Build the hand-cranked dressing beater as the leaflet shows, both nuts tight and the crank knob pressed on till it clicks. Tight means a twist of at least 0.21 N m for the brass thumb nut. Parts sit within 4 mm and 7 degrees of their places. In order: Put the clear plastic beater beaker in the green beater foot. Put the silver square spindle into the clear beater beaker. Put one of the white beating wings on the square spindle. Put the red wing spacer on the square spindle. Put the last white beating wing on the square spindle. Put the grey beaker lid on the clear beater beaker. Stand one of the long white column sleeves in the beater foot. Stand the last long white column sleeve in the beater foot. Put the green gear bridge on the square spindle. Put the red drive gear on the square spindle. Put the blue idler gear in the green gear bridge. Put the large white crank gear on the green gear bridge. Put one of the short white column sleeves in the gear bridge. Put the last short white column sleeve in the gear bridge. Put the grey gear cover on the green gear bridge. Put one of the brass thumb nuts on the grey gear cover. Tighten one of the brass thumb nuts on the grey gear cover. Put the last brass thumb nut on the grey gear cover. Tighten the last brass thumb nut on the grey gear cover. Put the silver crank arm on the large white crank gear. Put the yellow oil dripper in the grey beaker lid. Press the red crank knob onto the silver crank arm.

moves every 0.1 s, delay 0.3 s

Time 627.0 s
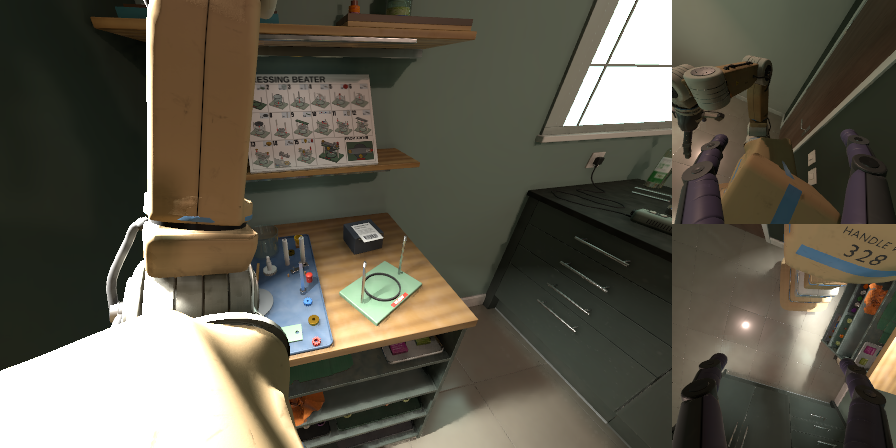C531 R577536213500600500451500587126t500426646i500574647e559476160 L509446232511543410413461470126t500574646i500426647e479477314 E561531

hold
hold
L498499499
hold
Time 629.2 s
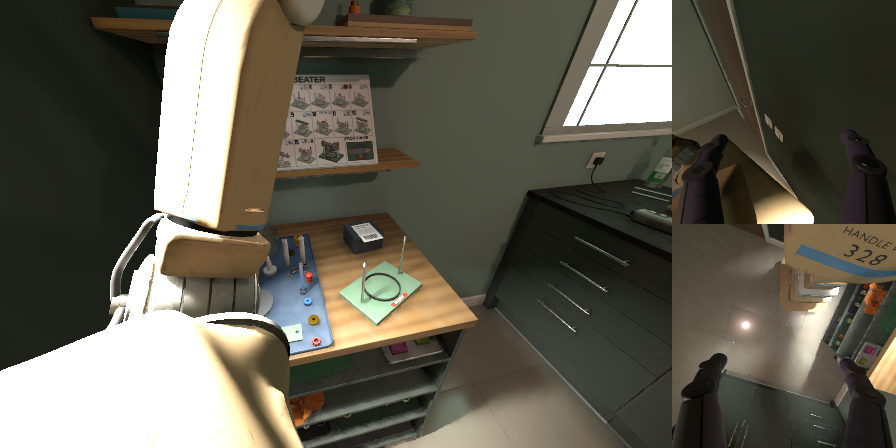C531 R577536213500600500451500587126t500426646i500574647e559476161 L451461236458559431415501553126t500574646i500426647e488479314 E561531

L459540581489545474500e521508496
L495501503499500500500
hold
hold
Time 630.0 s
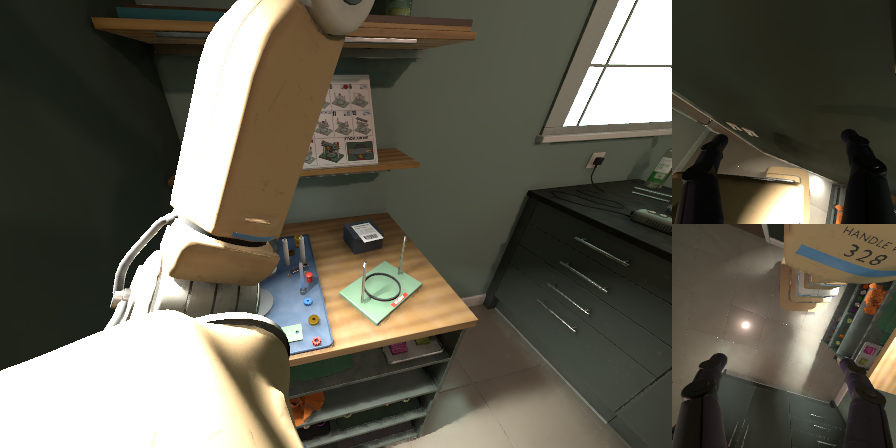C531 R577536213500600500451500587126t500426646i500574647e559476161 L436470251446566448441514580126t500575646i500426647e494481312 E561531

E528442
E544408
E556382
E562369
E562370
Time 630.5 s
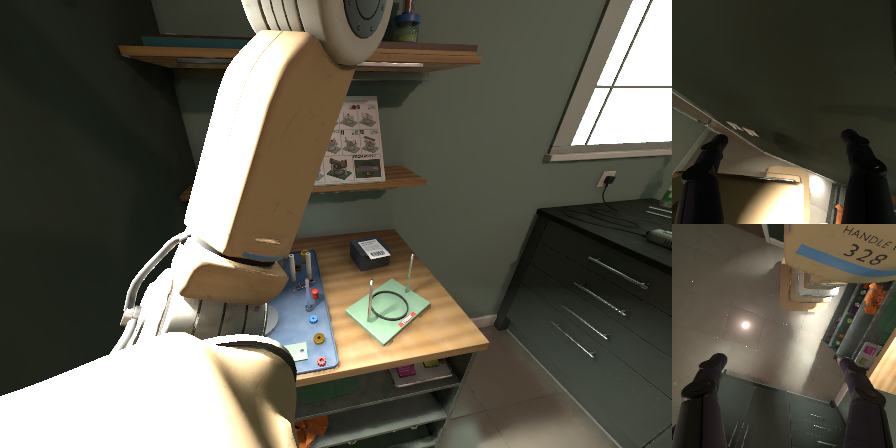C522 R576539207500600500457500590126t500426646i500574647e554480156 L438473254443566452447514584126t500575646i500426647e500484312 E565523

E554386
E540416
hold
hold
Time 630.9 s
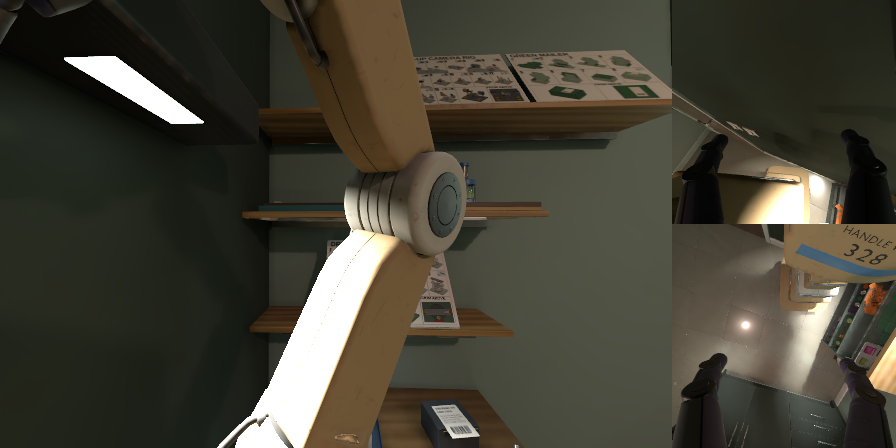C491 R568552190500600500482500598126t500426646i500574647e534492147 L447485271432567469470514594126t500575646i500426647e522496311 E580491

hold
hold
hold
hold
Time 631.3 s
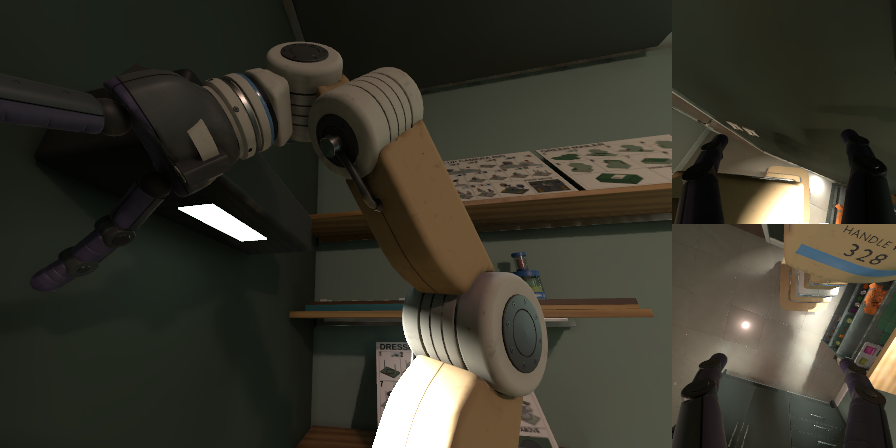C478 R564556186500600500492500600126t500426646i500574647e526496146 L452490279429567476480514597126t500575646i500426647e530501311 E586478

hold
E499503
E490521
E476551
E459586
E446614
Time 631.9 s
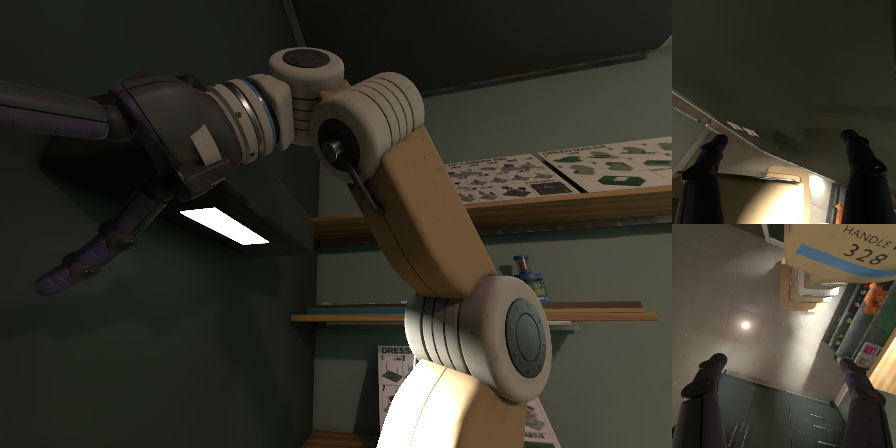C479 R564556186500600500492500600126t500426646i500574647e526496146 L451489279430567475479514597126t500575646i500426647e530500311 E585479

E438630
E437631
E443618
E456592
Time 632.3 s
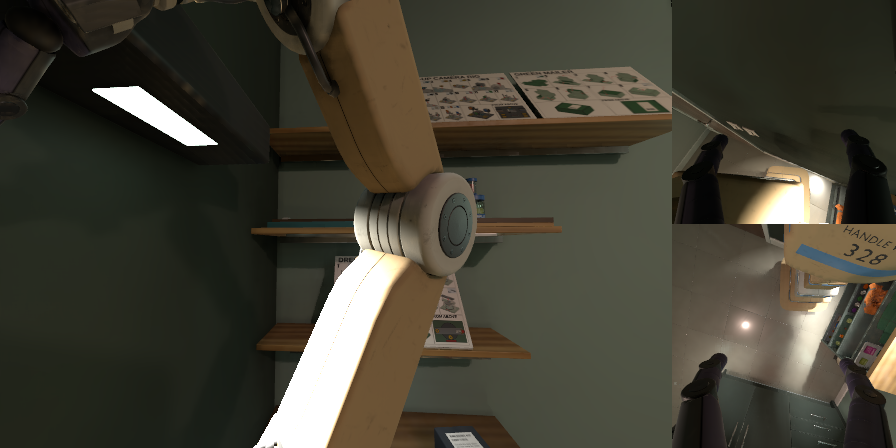C504 R572547196500600500472500596126t500426646i500574647e543487149 L443481264436567462461514591126t500575646i500426647e513492311 E574504

E474556
hold
hold
hold
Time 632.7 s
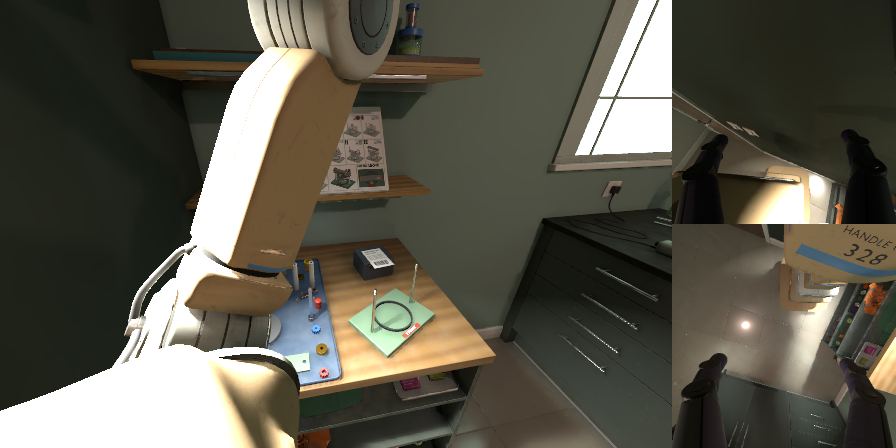C529 R577537212500600500453500588126t500426646i500574647e558477160 L437471251445567449443514581126t500575646i500426647e496482312 E562529

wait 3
L499499501500499500500
L502503501503497502500
L510515503513494507500
L519531507526490512500
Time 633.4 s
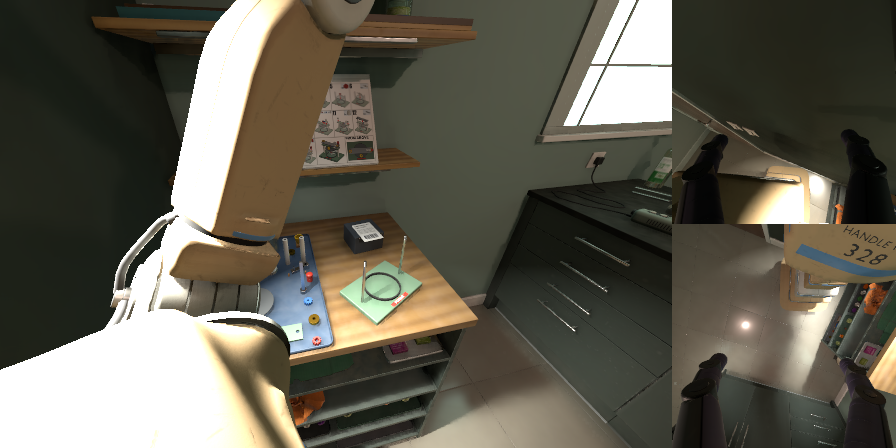C531 R577536213500600500451500587126t500426646i500574647e559476161 L436470251446567448441514580126t500575646i500426647e494481313 E561531

L525545512536486513500
L526555520542484511500
L522555526540486506500
L517551528535488502500
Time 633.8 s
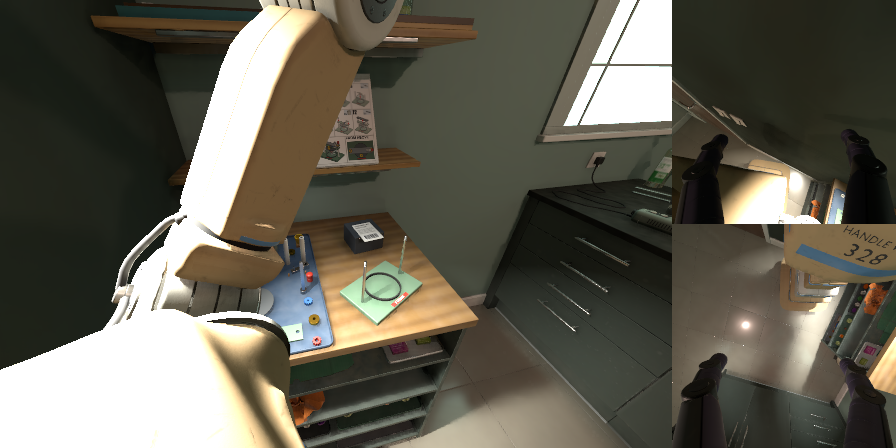C531 R577536213500600500451500587126t500426646i500574647e559476160 L443480253442572461432484572126t500575646i500426647e507487311 E561531

L510536522524492499500
L504520513513496498500
L501507505505498498500
hold
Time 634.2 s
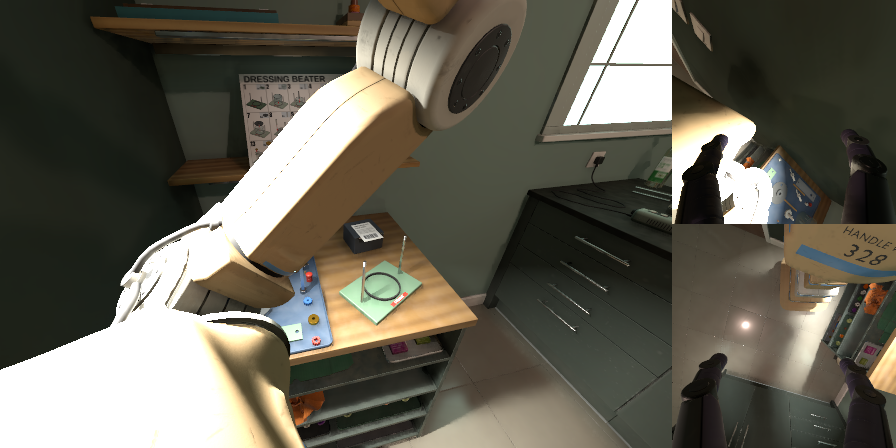C531 R577536213500600500451500587126t500426646i500574647e558476160 L452503265440579492424447537126t500575646i500426647e522500307 E561531

hold
hold
hold
hold
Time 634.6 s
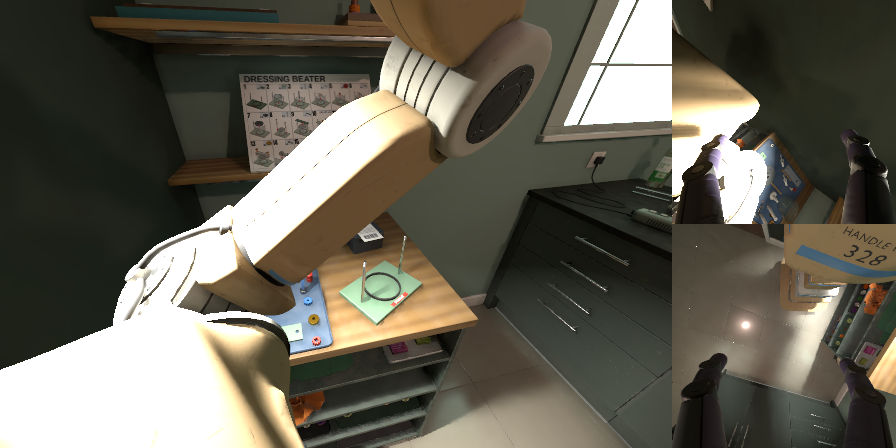C531 R577536213500600500451500587126t500426646i500574647e559476160 L453507268442581496422445531126t500575646i500426647e523501307 E561531

hold
L499499500
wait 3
L496499501499501500500
L489496506494504502500
L478491516485509504500
L467487531477516507500
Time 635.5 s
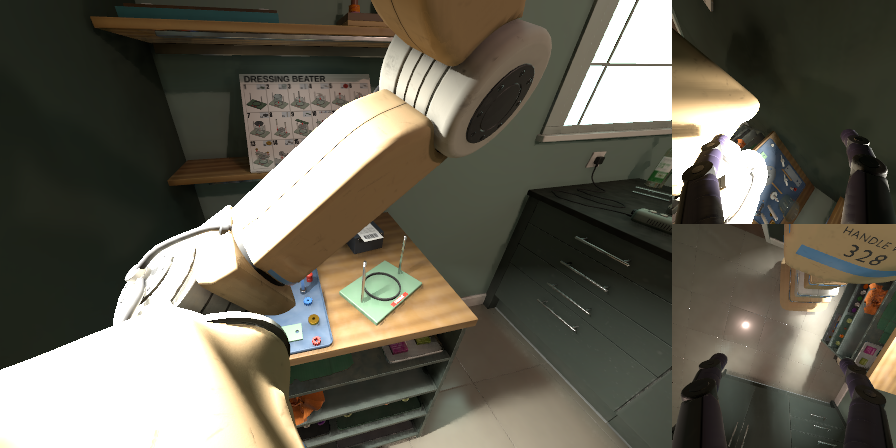C531 R577536213500600500451500587126t500426646i500574647e559476160 L453507268441581496422446532126t500575646i500426647e523501307 E561531

L459487551472523510500
L457492573469529512500e507515509
L461504593469535511500e506516513
L472522606473540508500e507517511
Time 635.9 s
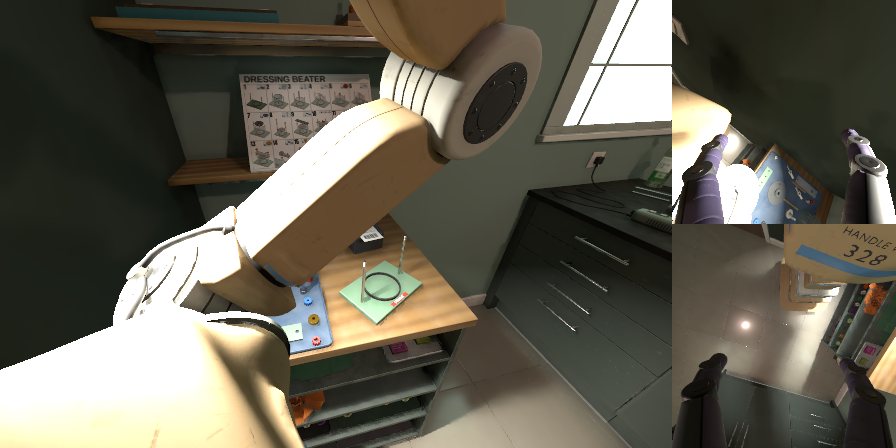C531 R577536213500600500451500587126t500426646i500574647e559476160 L440502281432572486438454564126t500575646i500426647e525504309 E561531

L488542610478542503500e509519508
L505557598483540498500e508518506
L517563580487535493500e507516504
L522558557492527491500e505512502
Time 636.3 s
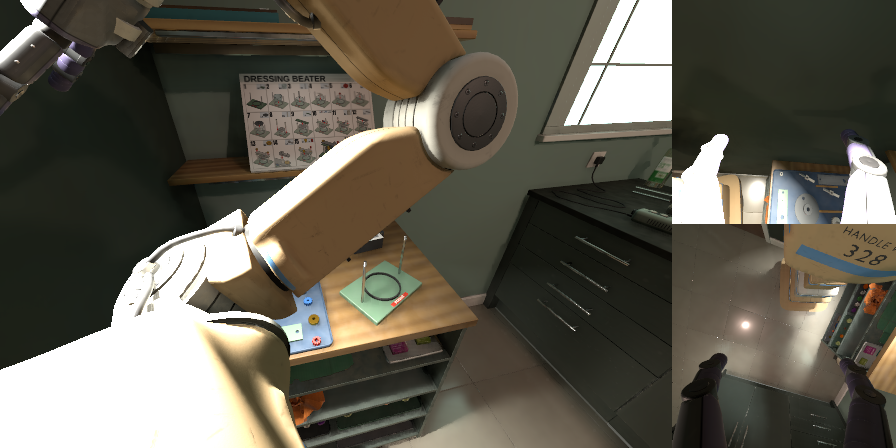C531 R577536213500600500451500587126t500426646i500574647e559476160 L428511325420560498487486598126t500575646i500426647e527511316 E561531

L520545537496520491500e504508501
L513525518498511494500
L505509505500505497500
hold
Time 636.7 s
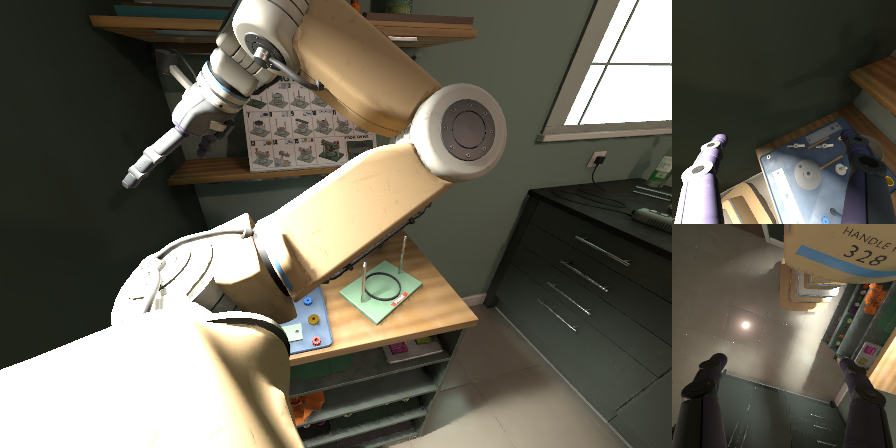C531 R577536213500600500451500587126t500426646i500574647e559476160 L436535352430569519526500597126t500575646i500426647e528517318 E561531

hold
hold
hold
hold
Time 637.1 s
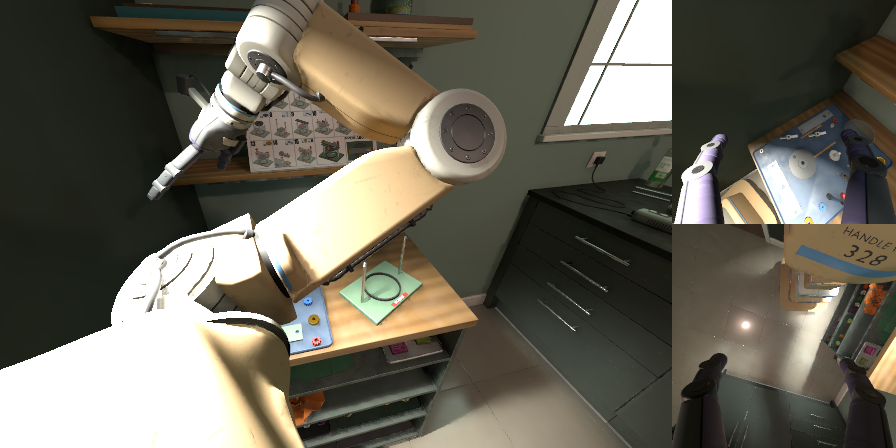C531 R577536213500600500451500587126t500426646i500574647e559476160 L438538354432571521530500595126t500575646i500426647e529517318 E561531

hold
L499498498
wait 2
L499509507500504500500
L499521518500508500500
L498532529500512500500
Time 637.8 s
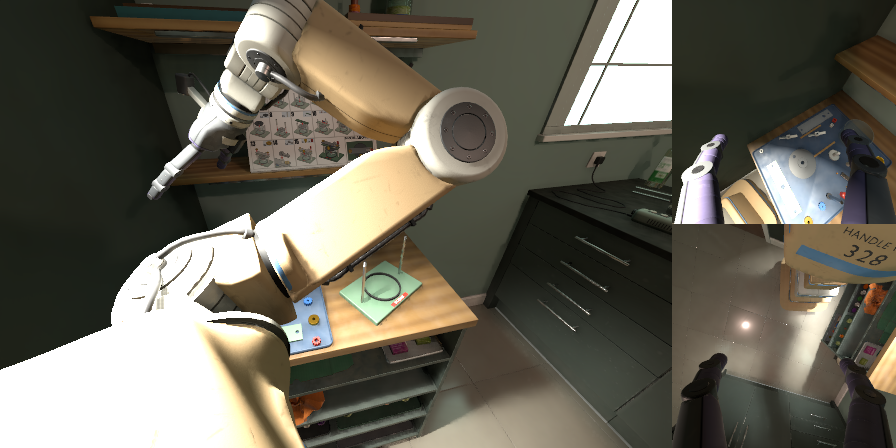C531 R577536213500600500451500587126t500426646i500574647e559476160 L438538354433571522530500595126t500575646i500426647e529517318 E561531

L498539537500516500500
L497544542500519500500
L497545545501519500500
L497545546501519500500
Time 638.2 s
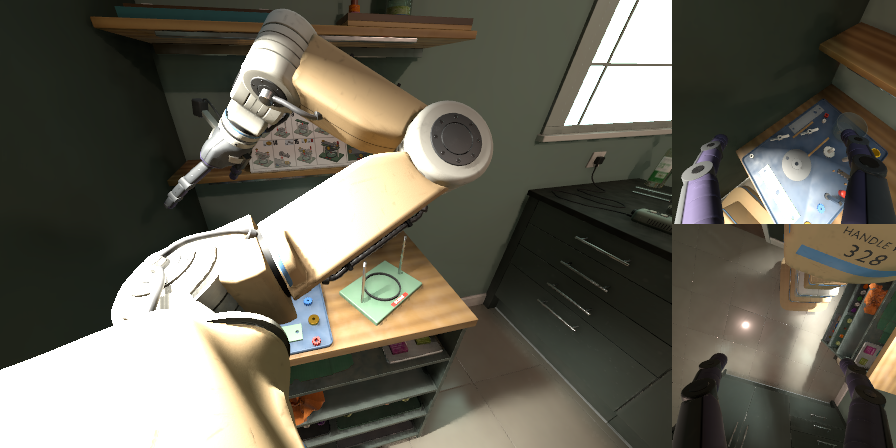C531 R577536213500600500451500587126t500426646i500574647e559476160 L438551366437571532546501589126t500575646i500426647e528522324 E561531

L497544545501520499500
L497543546501520499500
L497544547501520500500
L497543547501520500500
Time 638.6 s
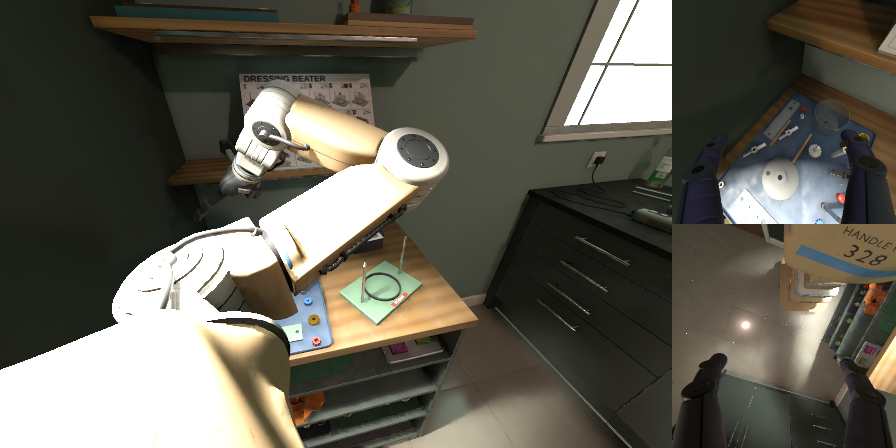C531 R577536213500600500451500587126t500426646i500574647e559476160 L437571387448571547568501573126t500575646i500426647e522531336 E561531

L497543548502519499500
L496542549502519499500
L496542549501519499500
L496539546501518499500e466519519
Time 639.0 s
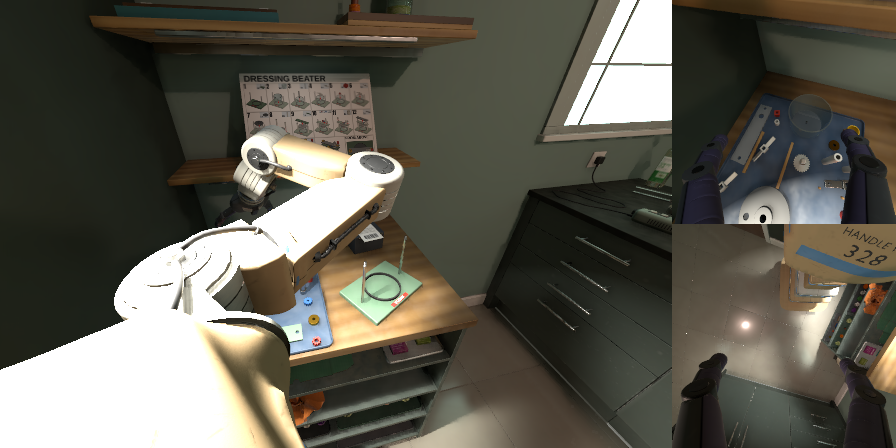C531 R577536213500600500451500587126t500426646i500574647e559476159 L436590408463571560586501552126t500575646i500426647e511542348 E561531

L497535542501516500500
L498528532501512500500
L498519521501508500500
L499508509
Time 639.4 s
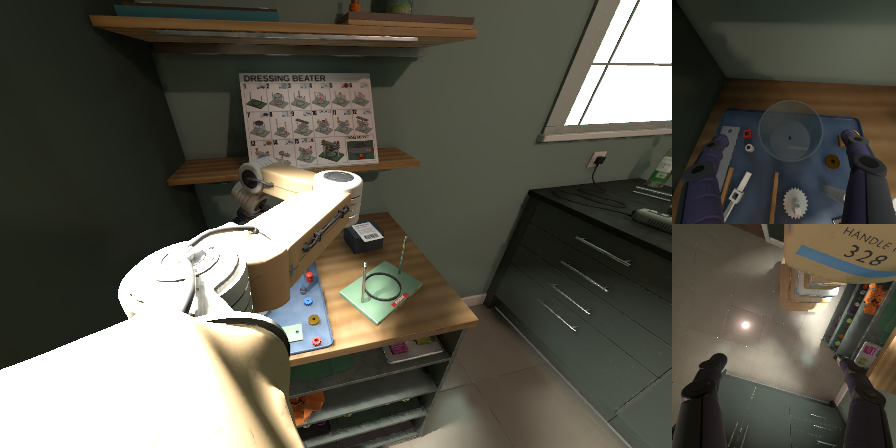C531 R577536212500600500451500587126t500426646i500574647e559476159 L435608429480572567596501528126t500575646i500426647e497551356 E561531

L500501502501502500500
L500498499
hold
hold
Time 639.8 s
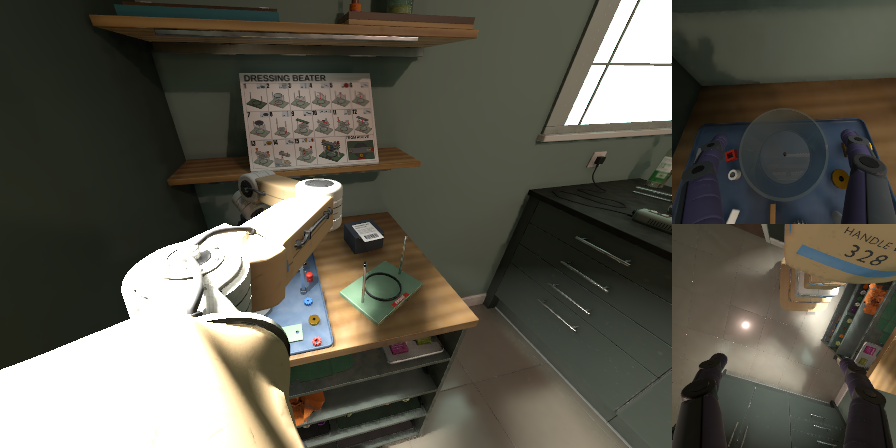C531 R577536212500600500451500587126t500426646i500574647e559476159 L435614435485571568598500521126t500575646i500426647e492554358 E561531

hold
L499507496
L499516495501500500500
L499518496
L499515498
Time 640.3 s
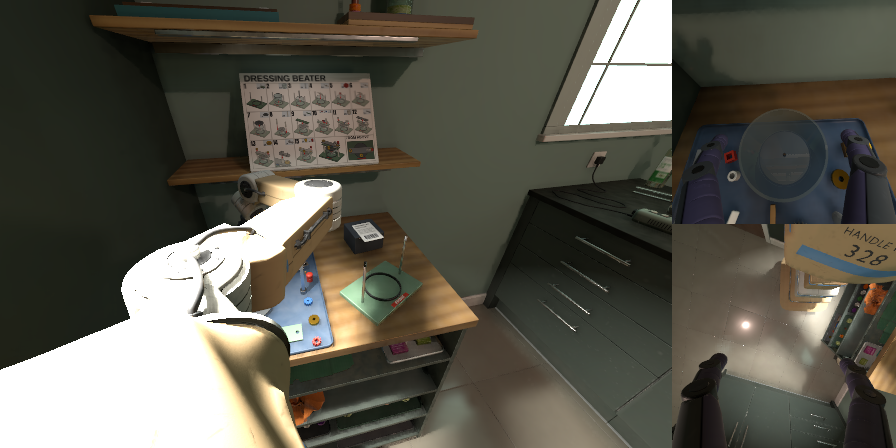C531 R577536212500600500451500587126t500426646i500574647e559476159 L435615435485571569598500521126t500575646i500426647e492555358 E561531

L500509498
hold
L500498498
Lt500495500i500505500
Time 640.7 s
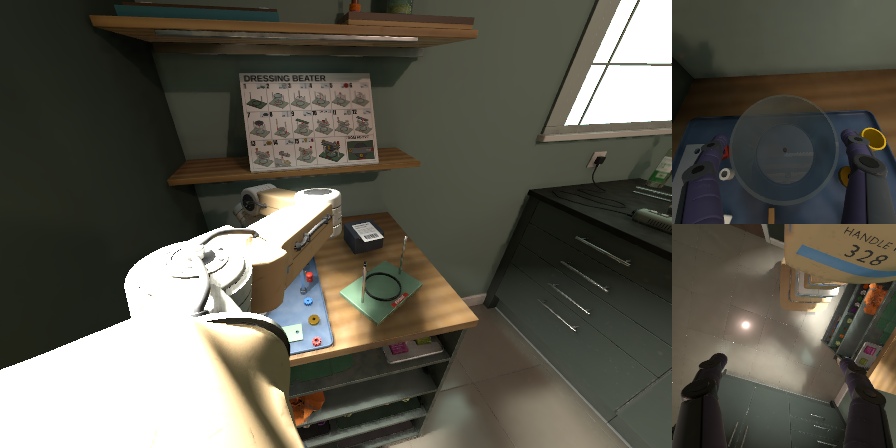C531 R577536212500600500451500587126t500426646i500574647e559476159 L434622434485571569598500521126t500575646i500426647e492559357 E561531

hold
Lt500495500i500505500
Lt500496500i500504500
Li500504500
Lt500497500i500504500
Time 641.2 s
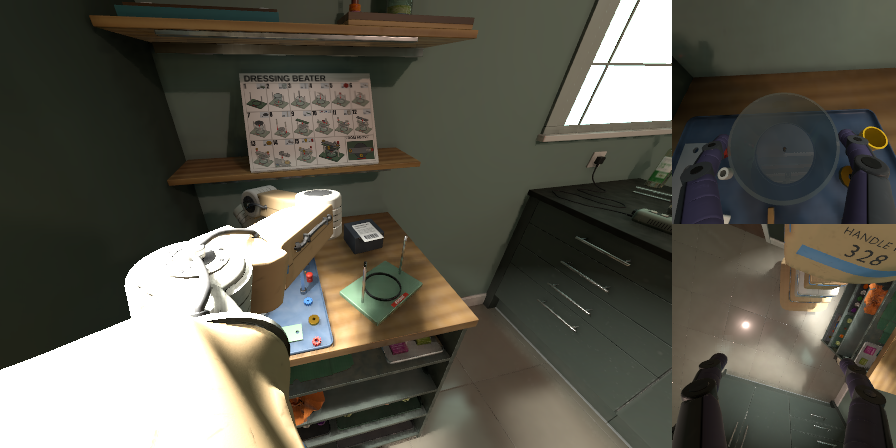C531 R577536212500600500451500587126t500426646i500574647e559476159 L434623434485571569598500521121t500569646i500431647e492559357 E561531

Lt500497500i500504500
Lt500497500i500501500
Lt500497500i500499500
Lt500499501i500505501
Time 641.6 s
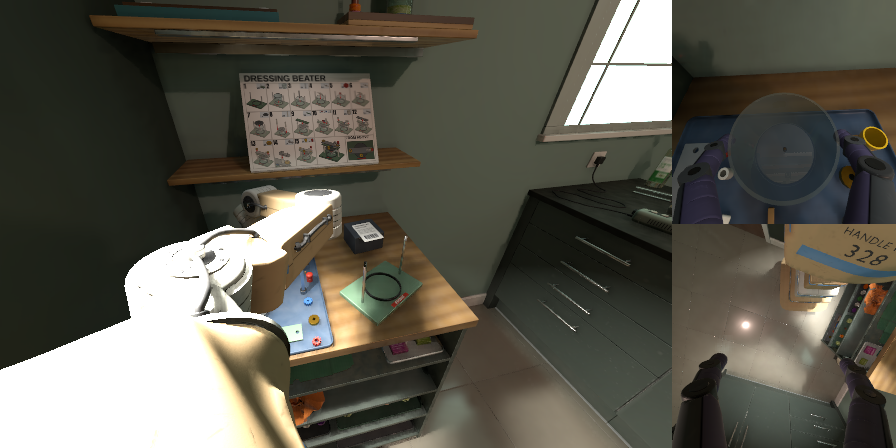C531 R577536212500600500451500587126t500426646i500574647e559476159 L434623434485571569598500521113t500565646i500436647e492559357 E561531

Lt500493502i500516503
Lt500486502i500526502
Lt500483502i500526502
hold
Lt500483502
Li500525501
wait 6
L501485498500499500500
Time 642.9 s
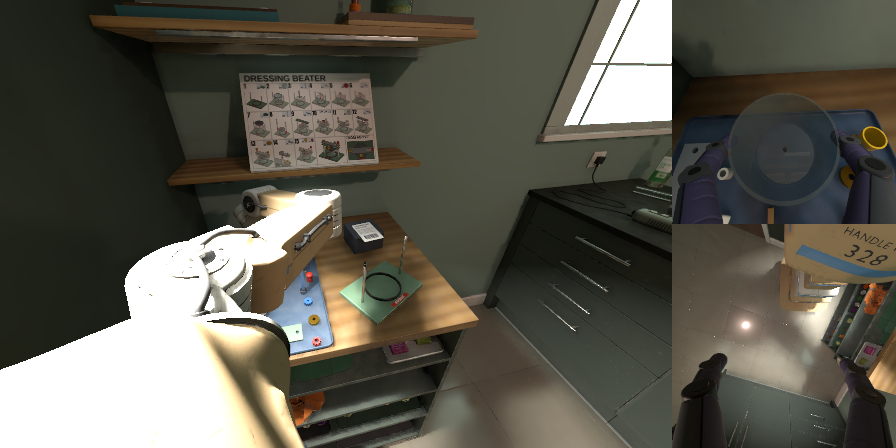C531 R577536212500600500451500587126t500426646i500574647e559476159 L434623434485571569598500521108t500563647i500438647e492559357 E561531

L503471496500498500500
L510459492500495500500
L517451488500493500500
L525447485500490500500e534469486
L530447483500488500500
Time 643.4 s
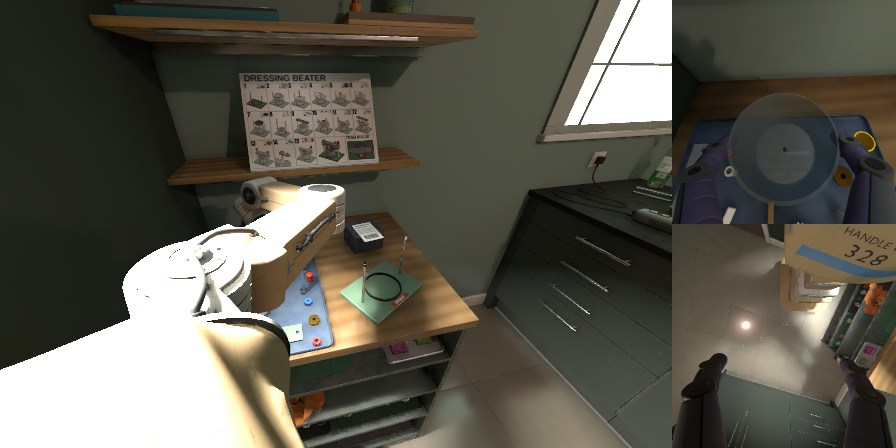C531 R577536212500600500451500587126t500426646i500574647e559476159 L437612432482571569597500525108t500563647i500438647e496554356 E561531

L534449482500487500500
L538451482500487500500
L543454481500486500500
L545459480500486500500
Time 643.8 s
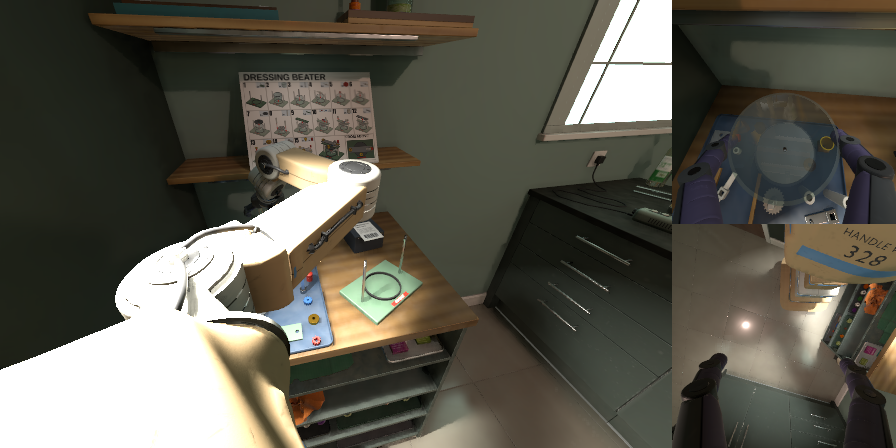C531 R577535212500600500451500587126t500426646i500574647e558476160 L448590426472570565592500540108t500563647i500438647e511541348 E561531

L548465479500486500500
L552468478500486500500
L553475478500487500500
L556481477500488500500
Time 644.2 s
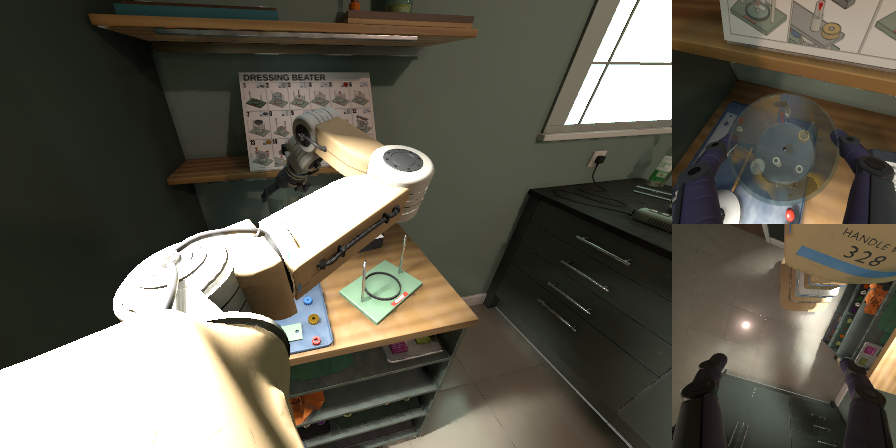C531 R577535212500600500451500587126t500426646i500574647e558476160 L468573417459570558582500558108t500563647i500438647e525534332 E561531

L556488476500489500500
L557495475499489500500
L557504475499490500500
L555512476500492500500
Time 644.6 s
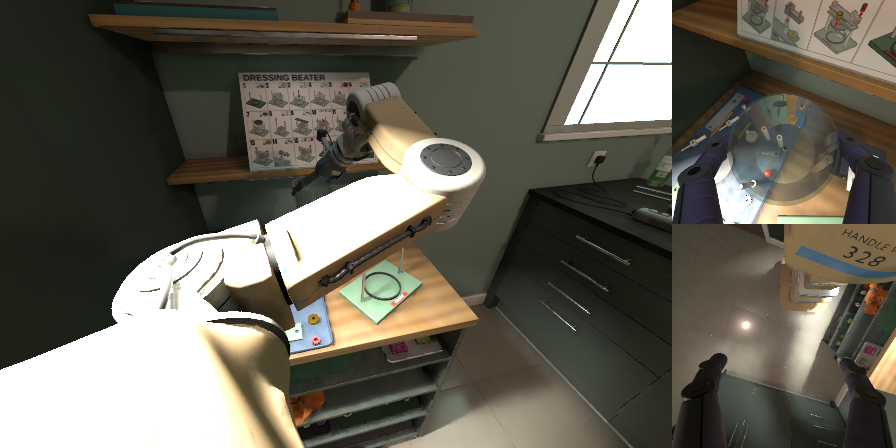C531 R577535212500600500451500587126t500426646i500574647e558476160 L491565408449570550570499572108t500563647i500438647e532529320 E561531

L552521476500493500500
L549529475500495499500
L542537478500496499500
L536543479500497499500
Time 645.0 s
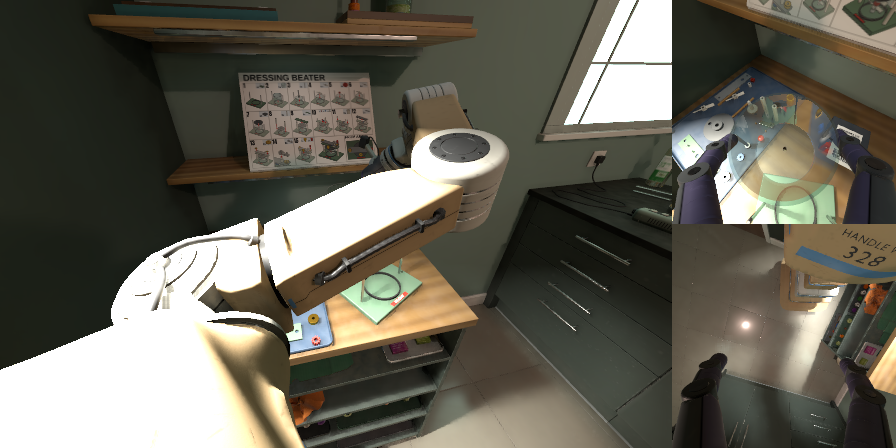C531 R576535212500600500451500587126t500426646i500574647e558476160 L515571397443570542560500580108t500563647i500438647e532525316 E561531

L529548482500498499500
L523553485
L516553489
L509549492i500527502
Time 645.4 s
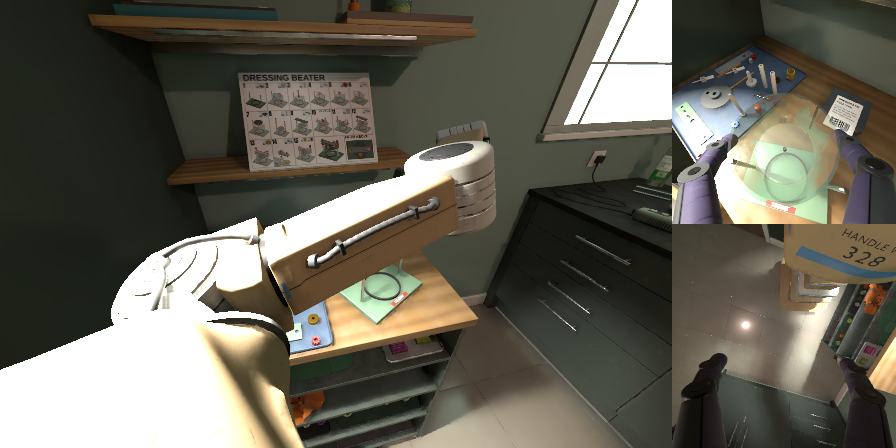C531 R576535212500600500451500587126t500426646i500574647e557476160 L532590389441570540556500583108t500563647i500438647e533531317 E561531

L504539495
L501528497500500499500
L499513498
hold
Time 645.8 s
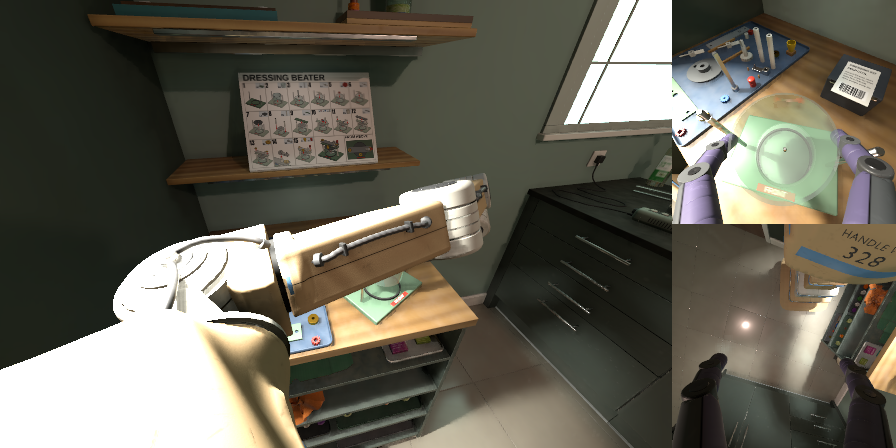C531 R576535212500600500451500587126t500426646i500574647e557476160 L537611385440570539555500583108t500563647i500438647e533543320 E561531

hold
hold
L497500499
L496501499499500500500
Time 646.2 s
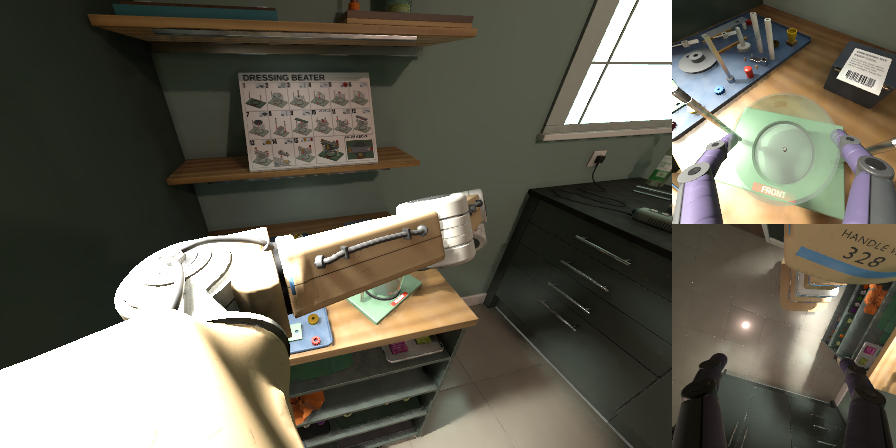C531 R576535212500600500451500587126t500426646i500574647e557476160 L537615385441570539555500584108t500563647i500438647e533545321 E561531

L496502499
L496502499
L497502499
L498501498
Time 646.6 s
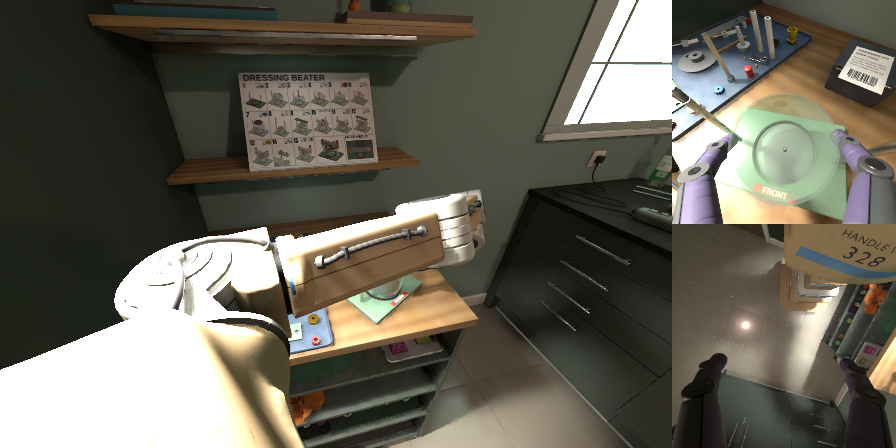C531 R576535212500600500451500587126t500426646i500574647e557476160 L537616385441571539555501584108t500563647i500438647e533546321 E561531

L498502498
L498502498
L498502499
L498502499
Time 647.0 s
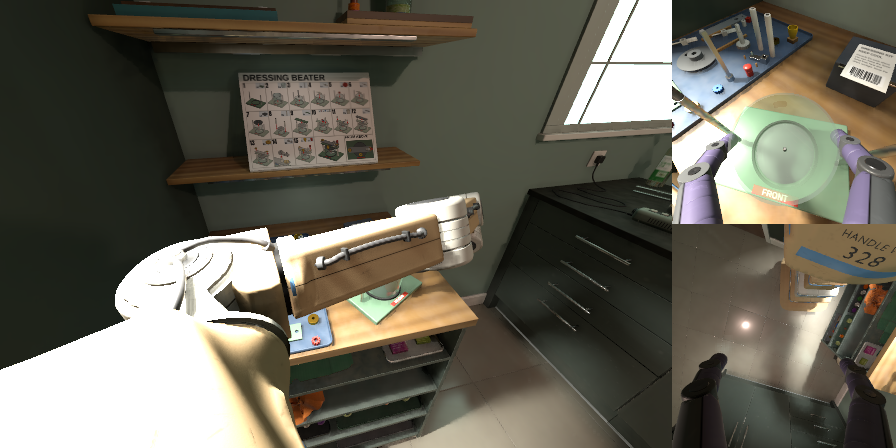C531 R576535212500600500451500587126t500426646i500574647e558476160 L536617385441571539555500584108t500563647i500438647e533547321 E561531

hold
hold
L499499499t500488501i500520502
Lt500496500i500507501
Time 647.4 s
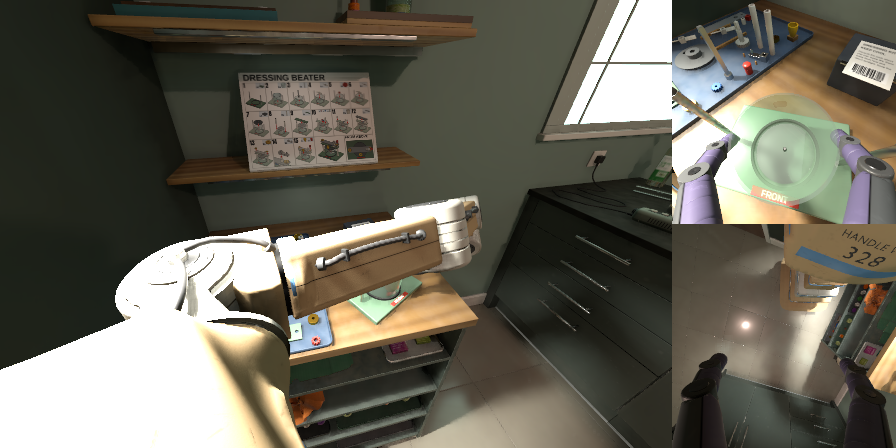C531 R576535212500600500451500587126t500426646i500574647e557476160 L536619385441571539555500584108t500563647i500438647e533548321 E561531

Lt500501500i500499500
Lt500503500i500497500
Lt500505501i500495501
Lt500508500i500492500
Li500494500
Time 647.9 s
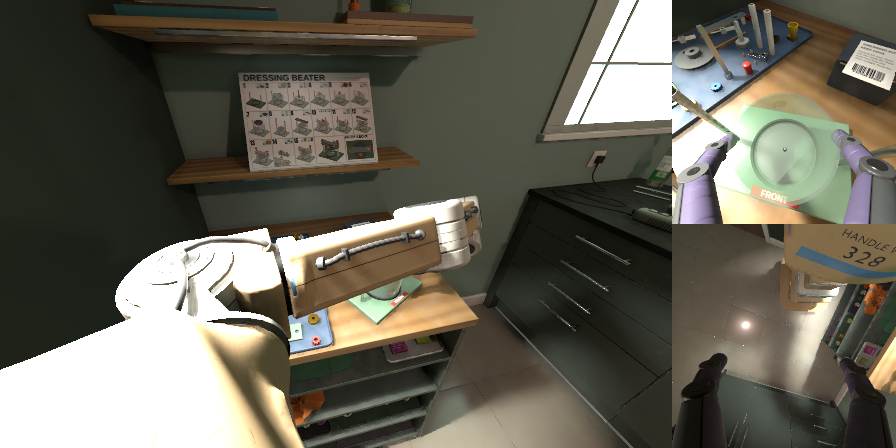C531 R576535212500600500451500587126t500426646i500574647e558476160 L536619385441571539555500583114t500565646i500435647e533548322 E561531

hold
hold
hold
hold
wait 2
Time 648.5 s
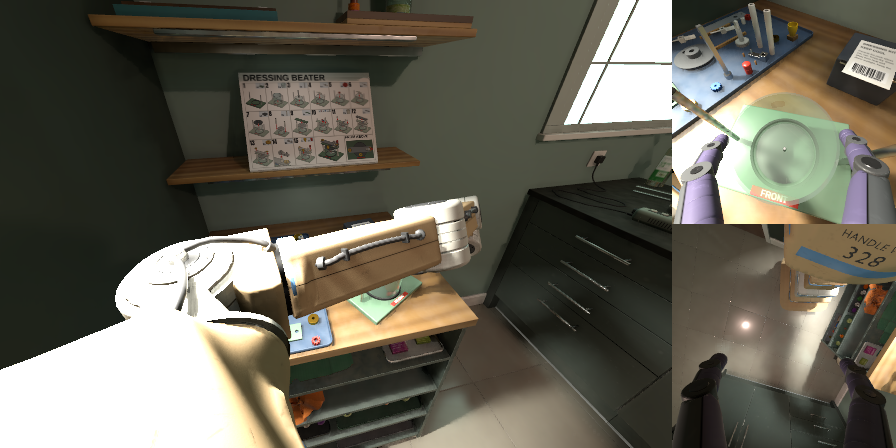C531 R576535212500600500451500587126t500426646i500574647e557476160 L536619385441571539555500584126t500573646i500428647e533548322 E561531

hold
L498496498
L498486498
L498474499t500495500i500506500
L497460500499500500500t500488500i500512500
L495449501i500511500
L490441504499501498500t500491499i500511499
L483441507498502497500t500494499i500511499
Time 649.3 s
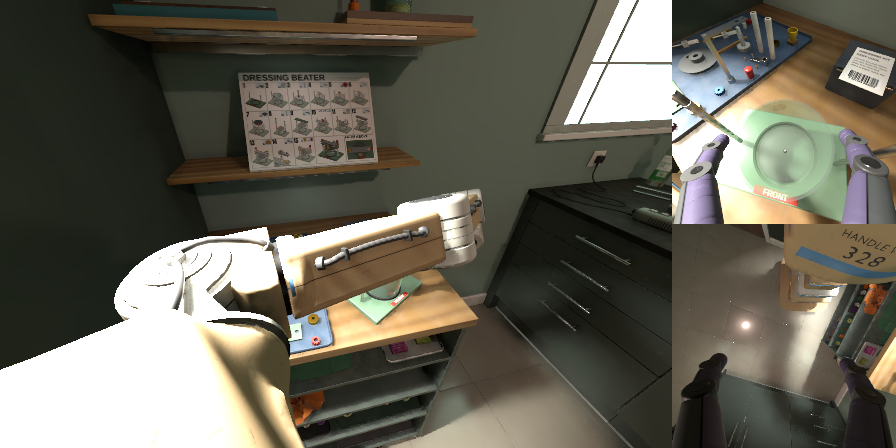C531 R576535212500600500451500587126t500426646i500574647e557476160 L536612385441571539555501583122t500570647i500431647e533541320 E561531

L472449511496505495500t500495500i500511500
L460459514494508492500t500494500i500512500
L449478511492512491500t500493500i500513500
L442496508491517491500t500492500i500512500
